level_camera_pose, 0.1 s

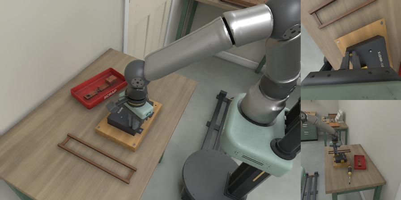R 12 586 444, 1 100 -1, -72 1 69, 8. Camera 665, 9 72 69, 99 -12 0
R503646361501600499428501569008

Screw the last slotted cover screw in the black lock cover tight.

R503646361500600500449500586018
